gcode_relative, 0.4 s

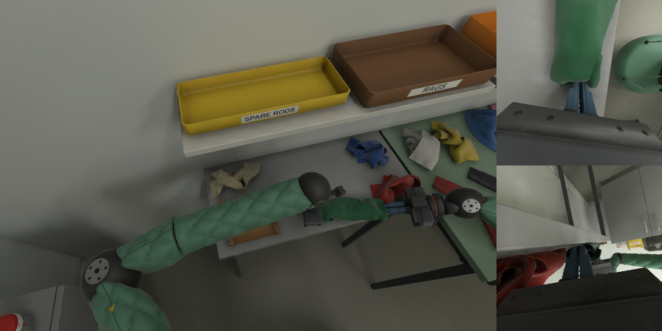R 599 -257 18, 28 85 -44, -95 31 0, 4. L 632 -14 16, 0 -14 -99, -99 17 -3, 4. Base. Camera 417 211 748, 52 -9 -85, -21 -98 -3

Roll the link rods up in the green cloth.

T1 G91 G1 X-0.3 Y0.2 Z-0.1 A0.1 B0.1 C0.0 S6.5
T2 G91 G1 X0.0 Y0.0 Z0.0 A0.0 B0.0 C0.0 S7.0
